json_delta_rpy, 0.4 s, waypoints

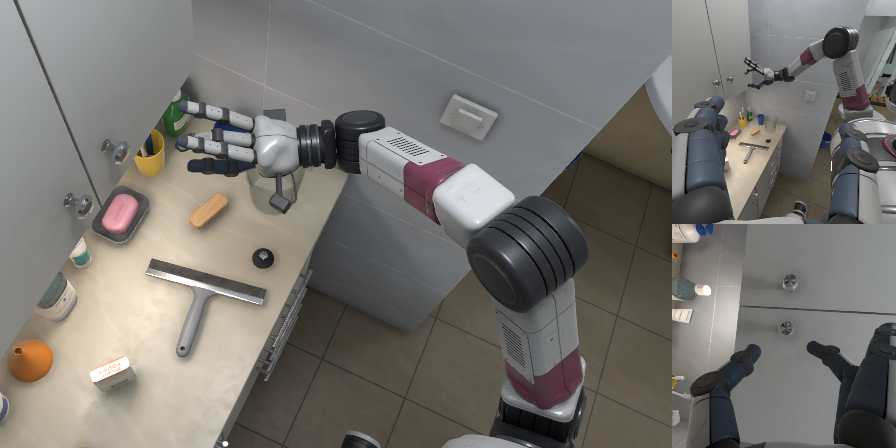R 641 -324 550, 87 47 -15, 8 16 98, 53, tips 0 -37 145, 23 100 131, 0 34 146, -23 102 129. L 277 139 650, 32 -95 -7, -95 -32 0, 126, tips 0 76 145, 23 -74 147, 0 -74 147, -23 -74 147. Camera 377 73 1423, 5 -41 -91, -91 -40 13

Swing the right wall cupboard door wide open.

{"right": {"position": {"x": 35.8, "y": 14.2, "z": -9.5}, "rotation": {"roll": 8.6, "pitch": -4.7, "yaw": -7.3}, "grip": 0.43, "thumb": {"thumb_x": 0.0, "thumb_y": 2.0, "thumb_z": 0.0}, "index": {"index_x": 0.0, "index_y": 3.0, "index_z": -2.9}, "middle": {"middle_x": 0.0, "middle_y": -1.3, "middle_z": 0.0}, "ring": {"ring_x": 0.0, "ring_y": 0.1, "ring_z": 0.5}}, "left": {"position": {"x": 0.0, "y": -0.6, "z": -0.1}}}
